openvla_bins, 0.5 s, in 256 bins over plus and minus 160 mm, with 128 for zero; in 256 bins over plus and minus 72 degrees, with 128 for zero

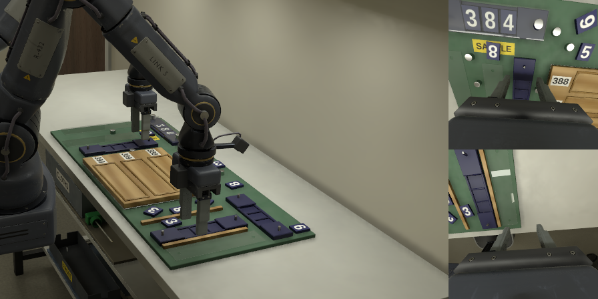R -58 133 1358, -6 93 36, 48 34 -81, 56. L -225 -48 1944, -5 93 36, 49 34 -81, 56. Base. Camera 726, 6 -93 -36

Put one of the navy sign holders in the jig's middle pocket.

128 128 128 128 128 128 131 127 143 134 128 128 128 130 128 128 128
